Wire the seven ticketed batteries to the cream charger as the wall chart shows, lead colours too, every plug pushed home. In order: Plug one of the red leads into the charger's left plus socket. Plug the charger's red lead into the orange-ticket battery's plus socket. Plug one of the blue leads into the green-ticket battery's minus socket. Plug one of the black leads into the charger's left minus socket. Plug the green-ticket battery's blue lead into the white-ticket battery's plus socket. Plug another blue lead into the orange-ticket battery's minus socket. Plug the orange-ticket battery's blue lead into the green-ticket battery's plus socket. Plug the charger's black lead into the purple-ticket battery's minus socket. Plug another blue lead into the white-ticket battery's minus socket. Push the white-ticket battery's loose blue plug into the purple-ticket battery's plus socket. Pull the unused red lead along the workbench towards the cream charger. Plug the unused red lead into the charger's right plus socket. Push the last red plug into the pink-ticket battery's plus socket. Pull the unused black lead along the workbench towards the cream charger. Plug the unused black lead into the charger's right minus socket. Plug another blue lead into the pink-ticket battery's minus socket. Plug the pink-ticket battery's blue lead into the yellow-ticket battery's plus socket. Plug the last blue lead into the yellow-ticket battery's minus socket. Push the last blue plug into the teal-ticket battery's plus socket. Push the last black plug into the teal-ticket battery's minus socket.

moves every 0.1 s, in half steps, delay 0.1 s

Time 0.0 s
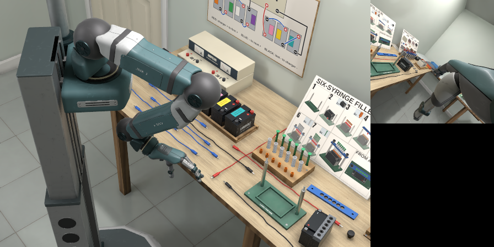C543 R503799512543588481577453456096t515488623i521606624m504606625e512703503

hold
Rm500498500
Ri498500500m500481499
Ri496500500m500456485
Ri495500500m501444462
Rm502458456
Ri498500500m502481468
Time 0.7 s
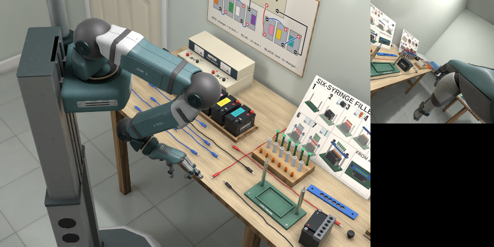C543 R503799512543588481577453456077t515488623i517605624m505553601e512703503

hold
Rm501498493
Rt500501500i499499500m500500495
R514490493t500511501i499489501
R534476483t500514501
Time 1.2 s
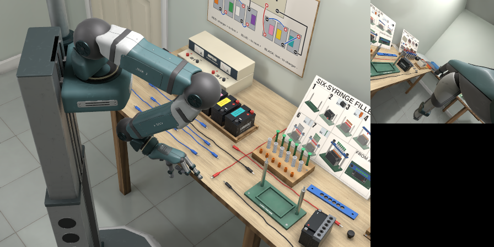C543 R503799512543588481577454456070t515489623i515604624m506543575e512703503

R559460471t500514499i500485496
R578446459t500511493i500487489
R568432440506510499500t500513486i501486483
R541424420513522498500t500511485i501489487
R505426406519532497500t501512488i501490493
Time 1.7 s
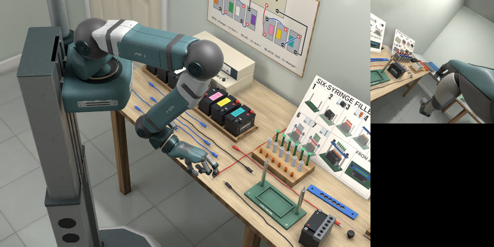C543 R520785500542589482574455451035t516512615i516579612m506544574e512677501

R475430399522540496500t501512494i501490498
R457436399521544494500t501508498i501494500
R450438398521546492500t501507500i501495500
R447440397521546492500t500501500i500498499
R445440398520544490500t500504498i501492497m500500498
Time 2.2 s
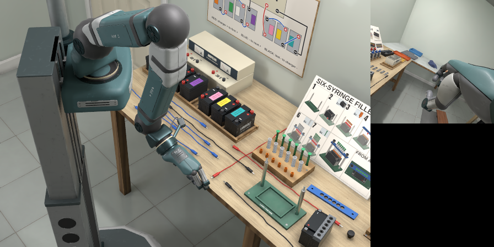C543 R512767473540590484546465418016t517525607i517568608m506544574e490646490

R445440398520544490500t500501499i500498500m500499500
R445440398519542488500t501503500i500499501m500500501
R444442400517540489500t501504499i501496499m500500499
R445444402517538489500t501511496i502489495m500500497
R452452417513532491500t500501499i500498499m500500499
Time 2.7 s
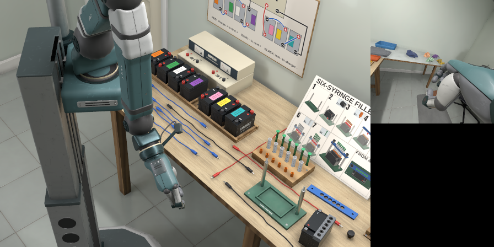C543 R499750447544589485507480402009t518529606i518563607m506544573e466625493

R465466439510522493500t500497501i499505502m500500502
R480480463504514496500t500494503
R489492483t500497502
hold
hold
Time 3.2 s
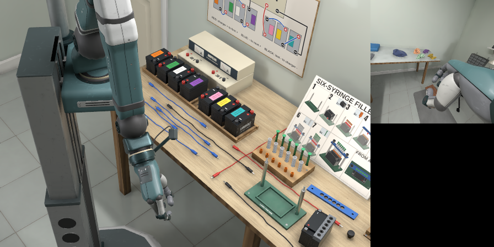C543 R493744435546587484491487401011t518529606i518565607m506543574e457619497

hold
hold
B499500501
B493500505
R498500501 B483500514
B471499523
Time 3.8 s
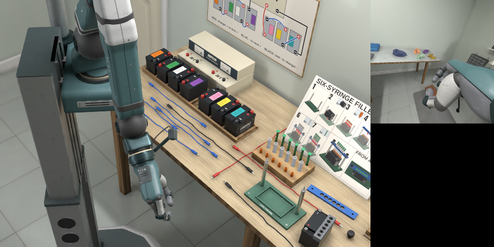C543 R493744435546587484492486401011t518529607i518565607m506543574e456619497

R494498501 B460499532
B451498537
B444498543
B439497547
R477502485 B436497549
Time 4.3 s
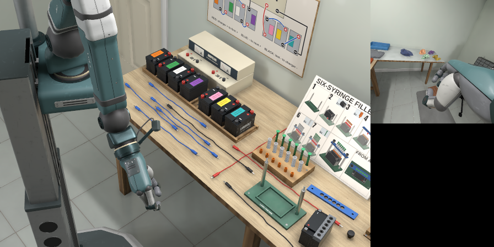C543 R485744444547588489504486401011t518529607i518565607m506543574e439619498

B435497549
B437497548
B441498546
B447498540
B454498534
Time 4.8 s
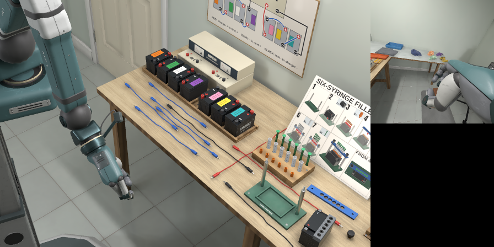C543 R466743451549587498523486404011t518529607i518565607m506543574e413619495

B464499527
B475499518
B487499510
R497502495 B498500506
B505500510
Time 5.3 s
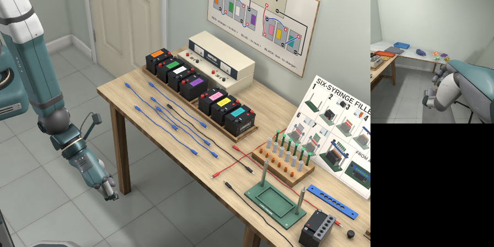C543 R458744450548587504531486406011t518529607i518565607m506543574e401621491

B510500521
B514500533
B519500544
R500504491 B523501553
B526501561
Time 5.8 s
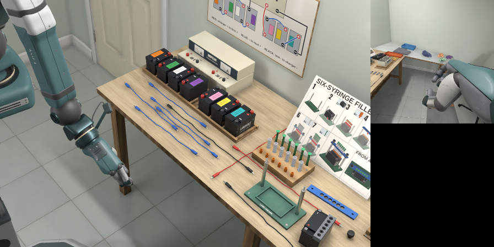C543 R467743464548587508539486409011t518529607i518565607m506543574e408621498

B528501566
R490500494 B531502574
B533502578
R466490499 B534502579
B534503580
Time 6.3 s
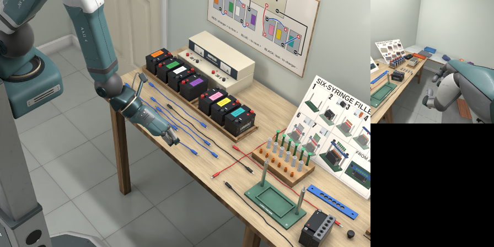C543 R493744504544588520561487422011t518529607i518565607m506543574e422619524

B534503581
B534503576
B532502571
B529502565
B526502560
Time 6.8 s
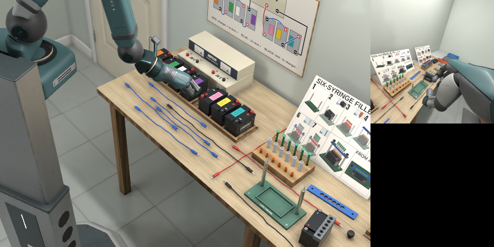C543 R506744556536587532581487443011t518529607i518565607m506543574e432619555

B523502552
B520501542
R489498510 B515501531
B510501522
B505501512
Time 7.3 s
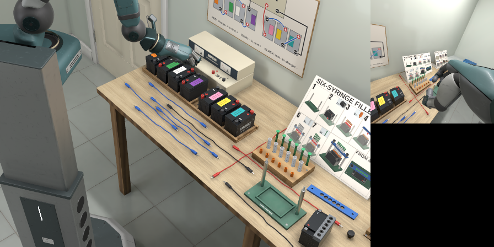C543 R504744590530587538590486460011t518529607i518565607m506543574e432618576

R507504488
hold
hold
hold
hold
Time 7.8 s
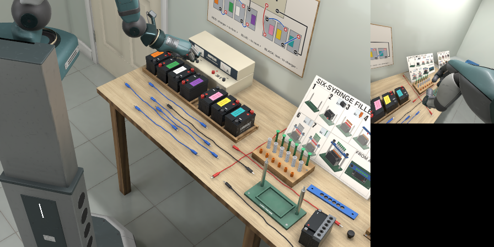C543 R504744595529588538591486461011t518529607i518565607m506543574e434619579

hold
hold
hold
hold
hold
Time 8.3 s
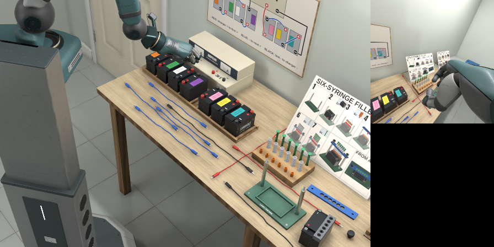C543 R504744593529587539591486461011t518529607i518565607m506543574e432618579

R499504503 B500500500
R502510499e512516501
R502518495e509524500
R501526493e507530501
R500532491e507536501
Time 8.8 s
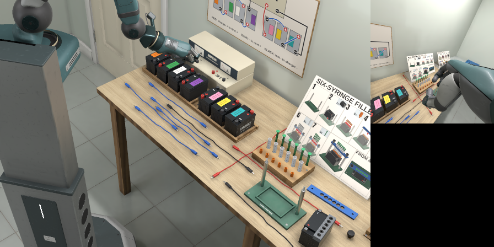C543 R503745595530587538591486461011t518529607i518565607m506543574e433621579

R499538489e507542501
R499546489e512548501
R497552490e516552501
R498548492e512550501
R496542493e505546502
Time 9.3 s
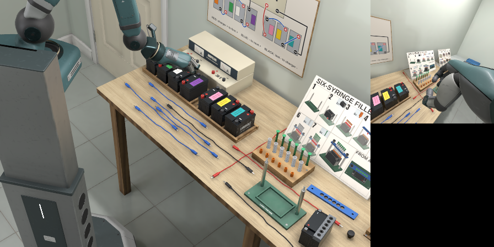C543 R504757594530587538591486461011t518529607i518565607m506543574e435632579

R495542494e507546501
R492538497e504544500
R492538502e504544500
R493540504e509548500
R493542508e512550501
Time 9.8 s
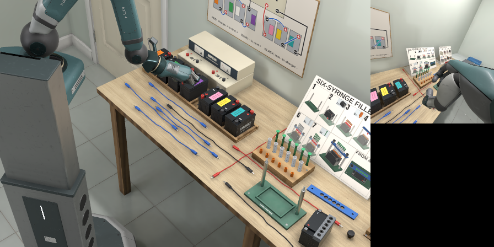C543 R504769593529587539591487461011t518529607i518565607m506543574e434643579

R491540509e509548500
R495542507e512550501
R498540505e512548501
R498542505e513550500
R497542504e512548501
